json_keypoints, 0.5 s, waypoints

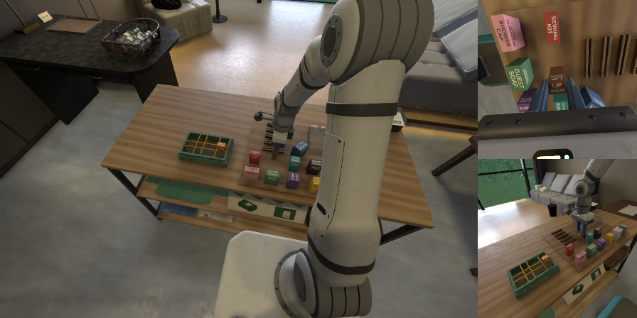R 514 110 133, 0 0 -100, 100 -3 0, 27. Base. Camera -5 163 770, 56 11 -82, 19 -98 0
{"arm": {"points": [513.5, 109.7, 253.1, 490.5, 110.7, 133.1, 537.1, 109.2, 133.2]}, "base": [0.0, 0.0, 0.000]}

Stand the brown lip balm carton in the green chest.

{"arm": {"points": [519.4, 207.4, 291.1, 500.6, 217.2, 171.0, 539.3, 197.3, 171.2]}, "base": [-0.1, 0.0, 0.000]}
